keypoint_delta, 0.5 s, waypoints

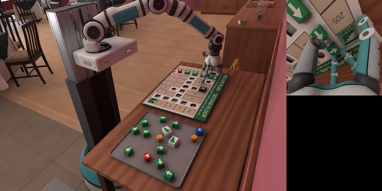R 392 655 1159, 0 100 0, 85 0 -53, 33, tips 0 -25 147, 89 -29 145, 14 20 146, -14 20 146, -89 -29 145. Base. Camera 689, -5 55 83, 100 9 0

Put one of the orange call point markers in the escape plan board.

R481470460492500504504500496t500497500i515496491m503503500r497503500l485495491 B500500500
